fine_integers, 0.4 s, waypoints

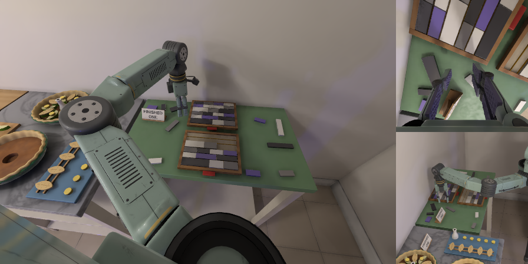R 717 305 855, -4 -3 -100, -79 -62 5, 45. Base. Head 22 48. Camera 229 29 1314, 62 25 -74, 37 -93 0
71724,30484,85543,27838,-13566,-343,4456,0,0,0,3770,8382

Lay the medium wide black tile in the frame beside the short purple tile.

75516,36418,84555,29139,-11683,-93,4457,-14,13,1,3760,8381
